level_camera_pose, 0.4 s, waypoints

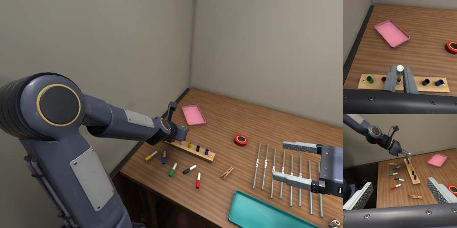R 292 386 277, -74 38 55, 60 1 80, 110. L 40 523 528, 39 63 67, 86 0 -50, 13. Camera 1447, 0 64 77, 100 0 0
R573597319426538555560501580110 L510631382539563567586500450013

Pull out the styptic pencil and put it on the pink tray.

R573596319426538555560501580110 L514629390524563574571540442000
